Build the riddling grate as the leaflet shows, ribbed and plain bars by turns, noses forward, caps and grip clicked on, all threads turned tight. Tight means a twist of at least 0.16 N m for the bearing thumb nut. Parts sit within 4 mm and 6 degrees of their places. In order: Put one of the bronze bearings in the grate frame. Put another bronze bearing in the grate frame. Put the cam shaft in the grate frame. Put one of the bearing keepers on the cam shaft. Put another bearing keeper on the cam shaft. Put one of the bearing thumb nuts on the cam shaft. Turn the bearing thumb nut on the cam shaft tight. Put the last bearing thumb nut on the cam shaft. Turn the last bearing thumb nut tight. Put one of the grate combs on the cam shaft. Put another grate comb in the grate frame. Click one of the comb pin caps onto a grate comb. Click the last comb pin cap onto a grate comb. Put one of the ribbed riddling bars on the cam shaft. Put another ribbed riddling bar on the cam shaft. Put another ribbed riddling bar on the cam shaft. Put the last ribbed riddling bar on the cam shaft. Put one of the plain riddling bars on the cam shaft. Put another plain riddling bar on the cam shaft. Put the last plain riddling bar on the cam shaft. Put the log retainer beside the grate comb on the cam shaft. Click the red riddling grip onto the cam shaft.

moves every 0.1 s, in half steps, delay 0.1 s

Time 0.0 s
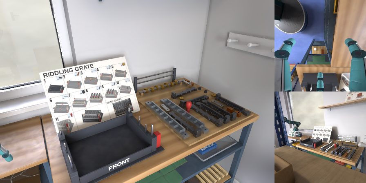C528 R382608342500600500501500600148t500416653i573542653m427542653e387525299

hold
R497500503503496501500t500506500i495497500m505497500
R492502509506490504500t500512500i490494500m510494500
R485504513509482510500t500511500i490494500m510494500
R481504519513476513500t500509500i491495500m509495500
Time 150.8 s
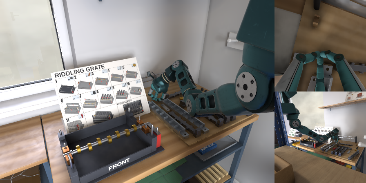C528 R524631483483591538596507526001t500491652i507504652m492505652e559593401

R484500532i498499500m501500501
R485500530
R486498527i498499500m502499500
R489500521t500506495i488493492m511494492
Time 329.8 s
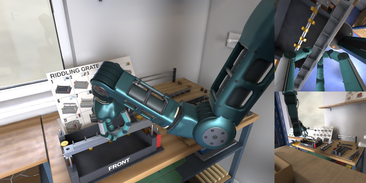C528 R481599367513599508551500414021t500465653i510506647m491505652e543567338

Ri501484496m516476483
Ri501484496m516476483
Ri501484496m516476483
Ri501484496m516476483
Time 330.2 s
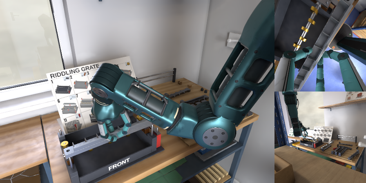C528 R481599367514599509552500415021t500465653i511506647m491505652e543567337

R501494498500502500500i501484496m516476483
R501498498i501484496m516476483
R501502498i501484496m516476483
R501504498503500499500i501484496m516476483
R501504498i501484496m516476483
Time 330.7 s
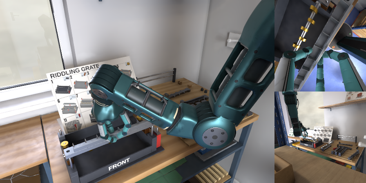C528 R481600367514599508551499414021t500465653i510506647m491505652e543567338

R500502500i501484496m516476483
R503502499i501484496m516476483
R503502499i501484496m516476483
R501502498i501484496m516476483
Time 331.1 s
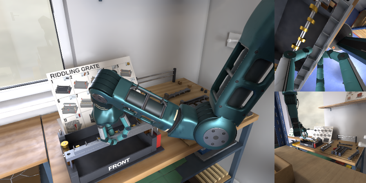C528 R481603367515599508551499414021t500465653i511506647m491505652e543567337

R501502498i501484496m516476483
R501504498i501484496m516476483
R501504498i501484496m516476483
R500502500i501484496m516476483
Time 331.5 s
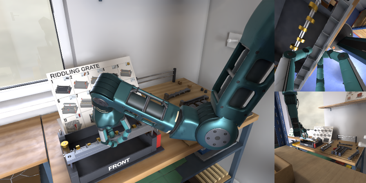C528 R481605367515599508551499414021t500465653i510506647m491505652e544567337

R502502501i501484496m516476483
R503504499i501484496m516476483
R503504499i501484496m516476483
R501502498i501484496m516476483
